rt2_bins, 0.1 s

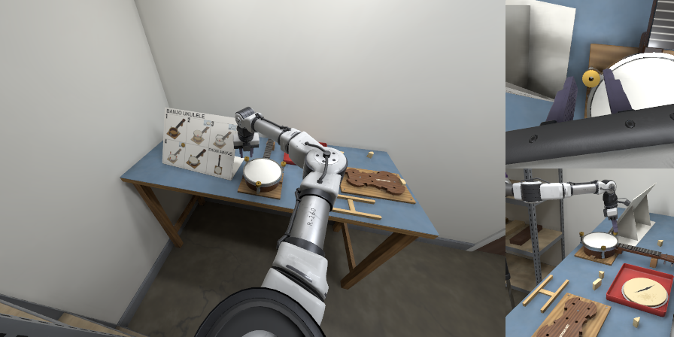R 911 100 112, 25 4 -97, 18 -98 0, 35. Base. Camera 254 8 605, 75 7 -66, 9 -100 0

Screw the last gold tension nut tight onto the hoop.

0 119 118 139 128 128 128 138 128 128 128
